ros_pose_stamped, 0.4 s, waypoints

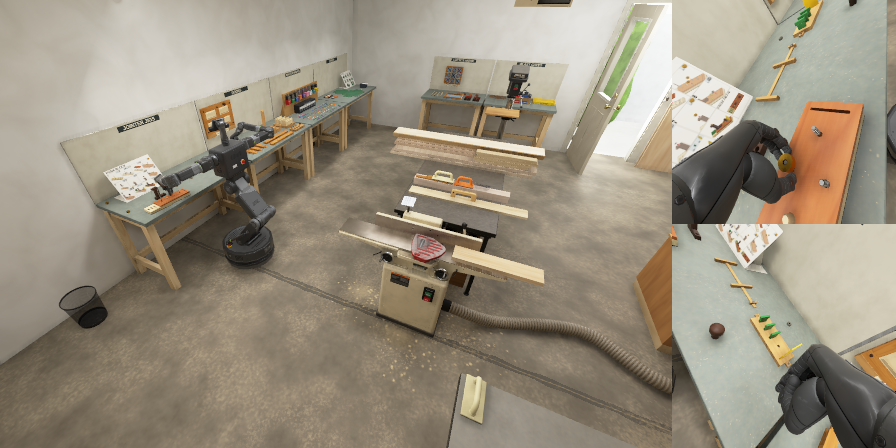R 336 -430 1067, 0 0 -100, 88 47 0, 0, tips 21 44 80, 17 48 125, 6 44 75, -10 40 67, -22 38 60. L 385 394 906, -1 1 -100, -72 70 1, 26, tips 14 -27 123, 24 -68 125, 5 -67 125, -10 -42 57, -22 -42 51. Base. Camera -1996 1817 2289, 37 -71 -59, -89 -45 -1
right_pose: {position: {x: 0.3360, y: -0.4304, z: 1.0673}, orientation: {x: -0.513, y: -0.859, z: -0.001, w: 0.001}}
right_gripper: {position: 0.0000}
right_thumb: {thumb_x: 0.0213, thumb_y: 0.0444, thumb_z: 0.0800}
right_index: {index_x: 0.0171, index_y: 0.0484, index_z: 0.1247}
right_middle: {middle_x: 0.0062, middle_y: 0.0438, middle_z: 0.0746}
right_ring: {ring_x: -0.0098, ring_y: 0.0404, ring_z: 0.0666}
right_little: {little_x: -0.0222, little_y: 0.0383, little_z: 0.0601}
left_pose: {position: {x: 0.3847, y: 0.3944, z: 0.9059}, orientation: {x: 0.390, y: -0.921, z: -0.004, w: 0.002}}
left_gripper: {position: 0.0259}
left_thumb: {thumb_x: 0.0143, thumb_y: -0.0271, thumb_z: 0.1233}
left_index: {index_x: 0.0240, index_y: -0.0684, index_z: 0.1251}
left_middle: {middle_x: 0.0054, middle_y: -0.0675, middle_z: 0.1247}
left_ring: {ring_x: -0.0100, ring_y: -0.0417, ring_z: 0.0570}
left_little: {little_x: -0.0217, little_y: -0.0415, little_z: 0.0513}
base: {forward: 0.0000, left: 0.0000, turn_left: 0.000}

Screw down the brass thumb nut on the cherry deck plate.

right_pose: {position: {x: 0.3362, y: -0.4303, z: 1.0673}, orientation: {x: -0.512, y: -0.859, z: -0.001, w: 0.001}}
right_thumb: {thumb_x: 0.0214, thumb_y: 0.0444, thumb_z: 0.0804}
right_index: {index_x: 0.0176, index_y: 0.0485, index_z: 0.1246}
right_middle: {middle_x: 0.0063, middle_y: 0.0437, middle_z: 0.0750}
right_ring: {ring_x: -0.0097, ring_y: 0.0403, ring_z: 0.0669}
right_little: {little_x: -0.0222, little_y: 0.0383, little_z: 0.0600}
left_pose: {position: {x: 0.3850, y: 0.3933, z: 0.9067}, orientation: {x: 0.624, y: -0.781, z: -0.001, w: 0.002}}
left_gripper: {position: 0.0252}
left_thumb: {thumb_x: 0.0144, thumb_y: -0.0273, thumb_z: 0.1232}
left_index: {index_x: 0.0239, index_y: -0.0680, index_z: 0.1250}
left_middle: {middle_x: 0.0054, middle_y: -0.0664, middle_z: 0.1244}
left_ring: {ring_x: -0.0100, ring_y: -0.0417, ring_z: 0.0572}
left_little: {little_x: -0.0211, little_y: -0.0408, little_z: 0.0515}
base: {forward: 0.0000, left: 0.0001, turn_left: 0.000}
